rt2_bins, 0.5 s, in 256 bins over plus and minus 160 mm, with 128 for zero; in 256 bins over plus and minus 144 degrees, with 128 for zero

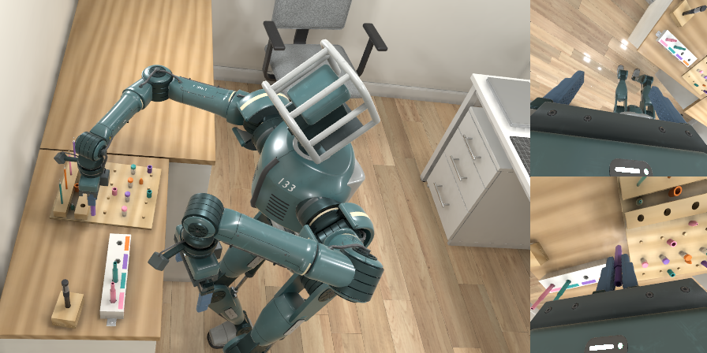R 518 -247 147, 1 0 -100, -40 -92 0, 12. L 440 253 451, 0 0 -100, 0 -100 0, 110. Base. Camera 735 791 1428, -41 -55 -72, -89 42 19

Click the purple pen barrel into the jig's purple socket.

0 111 220 123 128 128 130 255 128 128 128 128 128 128 0 128 128 128
